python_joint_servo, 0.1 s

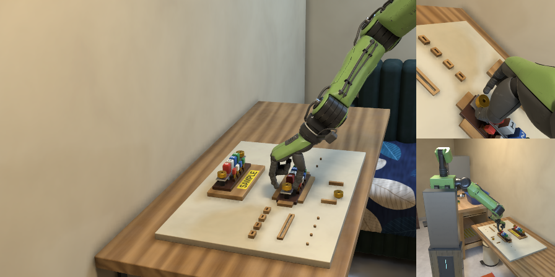R joints -37 51 99 -47 85, 278 -495 889, 0 -3 -100, 67 -75 2, 18, tips 15 23 124, 15 70 126, 7 43 70, -10 40 63. Torso joints 885. Base. Camera 1256 348 1491, -61 -71 -34, -75 66 -5
arm.servo_j([-0.647, 0.888, 1.728, -0.813, 1.488])
arm.gripper.move(0.018)
arm.move_thumb(0.015, 0.023, 0.124)
arm.move_index(0.015, 0.070, 0.126)
arm.move_middle(0.007, 0.043, 0.070)
arm.move_ring(-0.010, 0.040, 0.063)
torso.move(0.885)
base.move(0.000, 0.000, 0.000)

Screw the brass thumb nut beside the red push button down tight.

arm.servo_j([-0.750, 0.985, 1.651, -0.401, 1.217])
arm.gripper.move(0.017)
arm.move_thumb(0.015, 0.024, 0.124)
arm.move_index(0.015, 0.069, 0.126)
arm.move_middle(0.007, 0.044, 0.072)
arm.move_ring(-0.010, 0.041, 0.066)
